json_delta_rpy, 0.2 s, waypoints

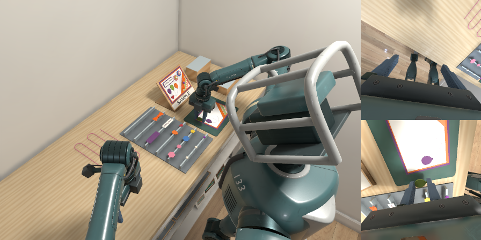R 315 -452 45, 0 3 -100, -96 28 1, 30. L 402 110 229, 0 0 -100, 0 -100 0, 110. Base. Camera 173 421 920, 18 -68 -71, -96 -29 2

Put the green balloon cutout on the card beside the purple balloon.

{"right": {"position": {"x": -28.4, "y": -42.2, "z": -9.1}, "rotation": {"roll": 0.7, "pitch": -0.4, "yaw": -2.0}, "grip": 0.24}, "left": {"position": {"x": 0.1, "y": -0.3, "z": -0.3}}, "base": {"forward": 0.3, "left": 0.0, "turn_left": 0.0}}
